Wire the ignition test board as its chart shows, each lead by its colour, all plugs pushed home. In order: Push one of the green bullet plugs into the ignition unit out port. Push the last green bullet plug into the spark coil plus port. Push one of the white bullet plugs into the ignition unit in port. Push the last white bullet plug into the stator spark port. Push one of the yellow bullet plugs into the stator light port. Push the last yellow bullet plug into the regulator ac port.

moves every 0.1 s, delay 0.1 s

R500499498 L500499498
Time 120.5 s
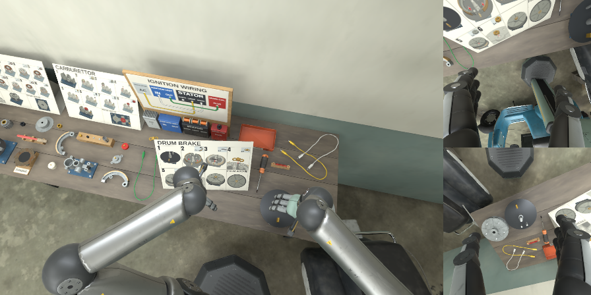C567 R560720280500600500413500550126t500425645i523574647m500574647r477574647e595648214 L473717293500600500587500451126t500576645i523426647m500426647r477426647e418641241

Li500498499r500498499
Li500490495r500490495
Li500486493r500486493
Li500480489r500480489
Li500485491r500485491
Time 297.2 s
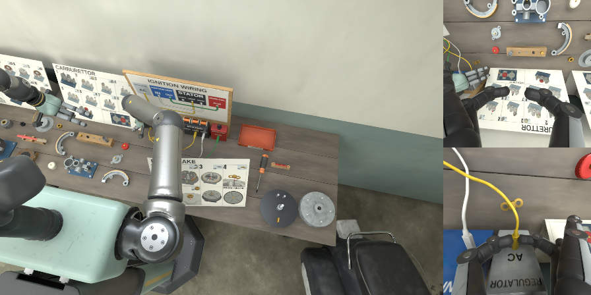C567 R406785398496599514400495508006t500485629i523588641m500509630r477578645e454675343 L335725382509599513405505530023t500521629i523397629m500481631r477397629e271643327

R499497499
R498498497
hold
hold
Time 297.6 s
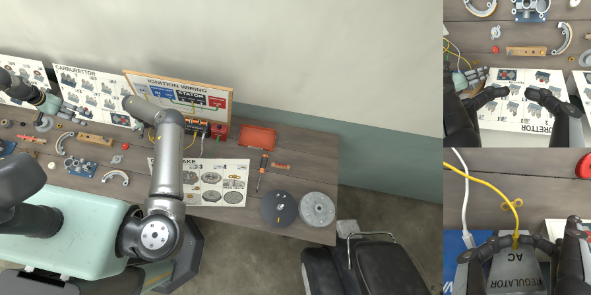C567 R406785398496599515400495508006t500485629i523588641m500508630r477578645e456674343 L335725383509599513405505530023t500521629i523397629m500481631r477397629e271643327

hold
hold
hold
Rt500507496m500490494
R499498499t500500501m500499500
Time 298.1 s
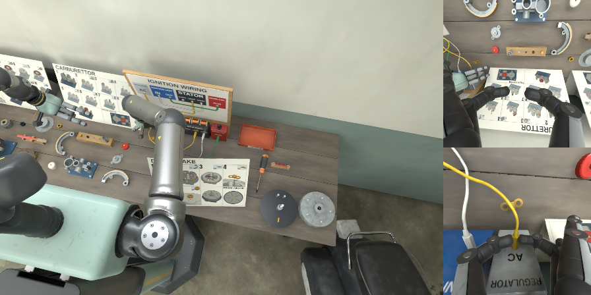C567 R406785398496599515400495508006t500485629i523588641m500508630r477578645e456674343 L335725383509599513405505530023t500521629i523397629m500481631r477397629e271643327

R499498500t500499500m500501500
hold
Rt500499499m500501499
R500500501m500501500
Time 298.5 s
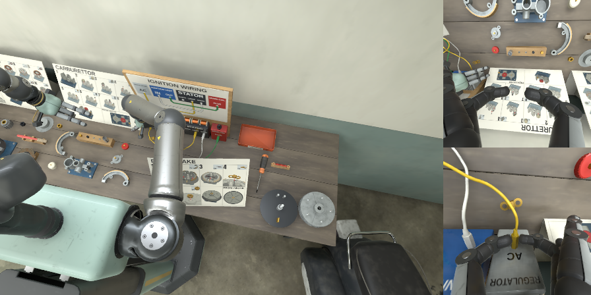C567 R405784398496599515400495508009t500483630i523588641m500510631r477578645e456674343 L335725382509599513405505530023t500521629i523397629m500481631r477397629e271643327

Rt500496499m500505500r500502499
R500499499t500492499i500506495m500509500r500513493
Ri500505496r500514492
Rt500496500i500511492r500514492
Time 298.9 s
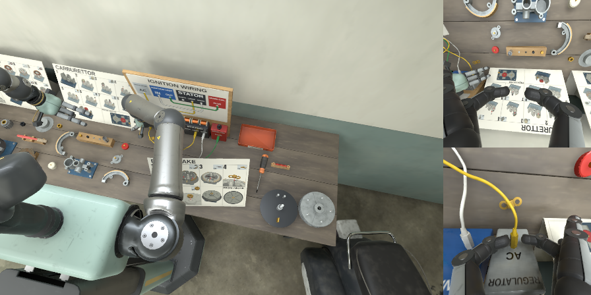C567 R405784398496599515400494507020t500478629i523589640m500516630r477585642e455674343 L335725383509599513405505530023t500521629i523397629m500481631r477397629e271643327

R501498498t500501500r500513491
R502491496t500503500i500508494m500501500r500510492
R502483495r500507494
R501475493i500504497
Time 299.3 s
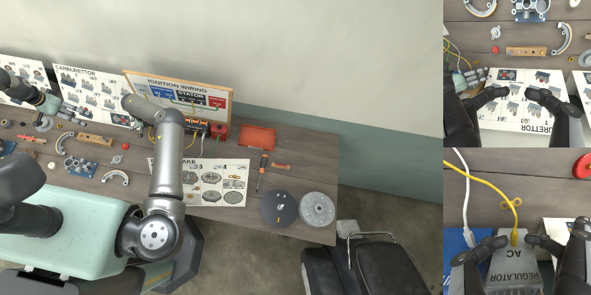C567 R405782398496599515400494507024t500477629i523597634m500519631r477599632e456673343 L335725383509599513405505530023t500521629i523397629m500481631r477397629e271643327

R500469491i500504496
R502457488
R506446485499499500500i500504496e517462498
R510442482i500502498
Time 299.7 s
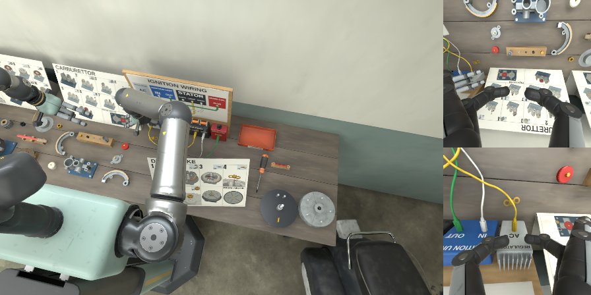C567 R406766394495599516400494507023t500478629i523598633m500519631r477602630e462664344 L335725383509599513405505530023t500521629i523397629m500481631r477397629e271643327

R515441480498499500500
R522446479497498499500
R528448479497497499500i500502498
R534451479498496500500e534466482
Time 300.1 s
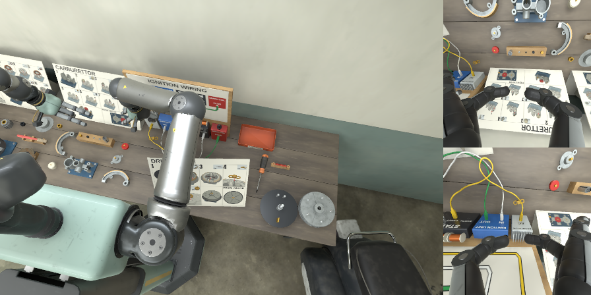C567 R413742386496599513400495504023t500478629i523596634m500519631r477602630e474647340 L335725382509599513405505530023t500521629i523397629m500481631r477397629e271643327

R539455479498496500500i500504497e537470479
R540462480498496499500e534478479
R538467483498495500500i500505496e530475476
R530475487498496500500i500504496e519476479
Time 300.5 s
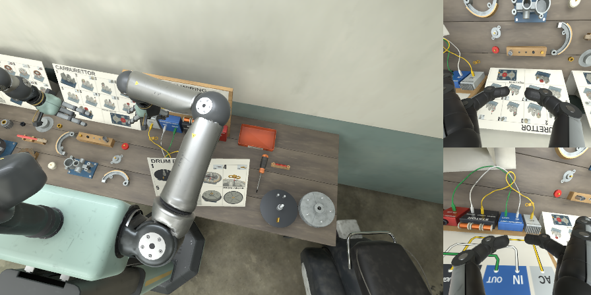C567 R429724377495599511400495498023t500478629i523598633m500519631r477602630e490634331 L335725382509599513405505530023t500521629i523397629m500481631r477397629e271643327

R520483491i500504497e511485486
R509492495499499500500e504495495
hold
R501500499
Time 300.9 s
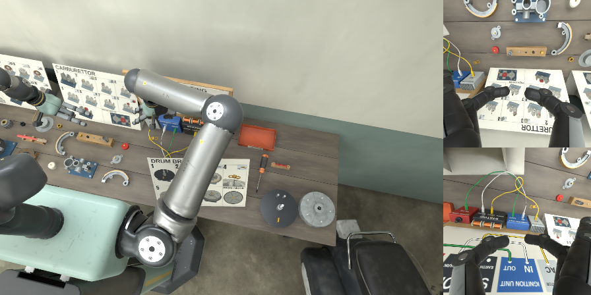C567 R436718374494599510400495495023t500478629i523601630m500519631r477602630e497627324 L335725382509599513405505530023t500521629i523397629m500481631r477397629e271644327

hold
hold
hold
hold
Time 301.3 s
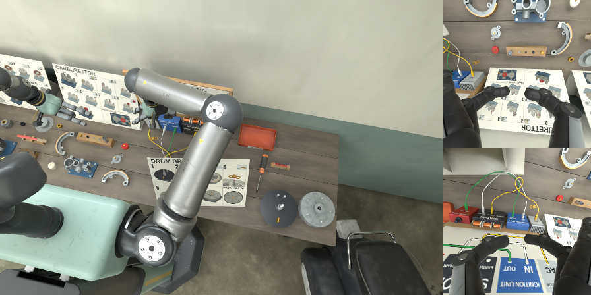C567 R436718374494599510400495495023t500478629i523602629m500519631r477602630e497627324 L335725383509599513405505530023t500521629i523397629m500481631r477397629e271643327

hold
hold
B496500500
R502500498 B483499501
B468499501
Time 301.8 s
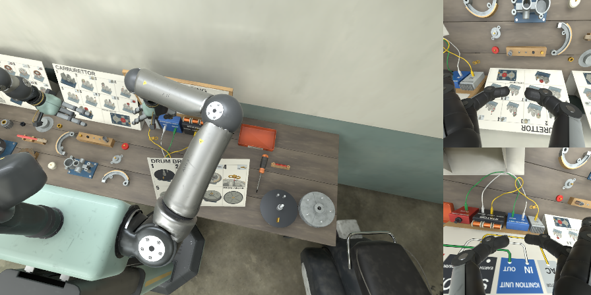C567 R436718374494599509400495495023t500478629i523603629m500519631r477602630e497627323 L335726382509599513405505530023t500521629i523397629m500481631r477397629e271643326

R500496492 B456498501
B453498501
B458498501
B472499501
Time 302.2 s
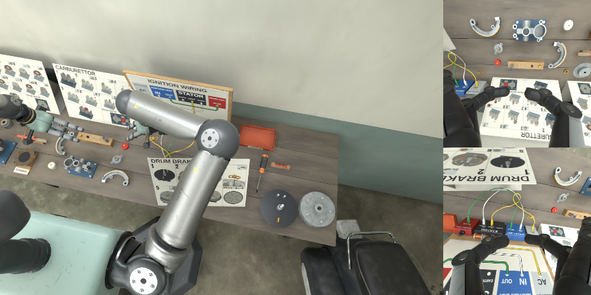C567 R432717353494599510400495495023t500478629i523603629m500519631r477602630e495627307 L331724361510599514405505529023t500521629i523397629m500481631r477397629e267644309

B489500500
hold
hold
hold
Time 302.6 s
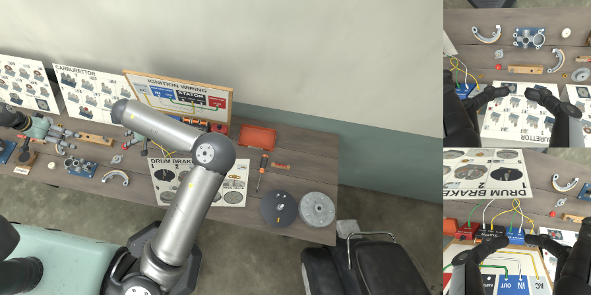C567 R431718351494599509400495495023t500478629i523603629m500519631r477602630e493627300 L330726359509599513405505529023t500521629i523397629m500481631r477397629e267643303

hold
hold
hold
hold
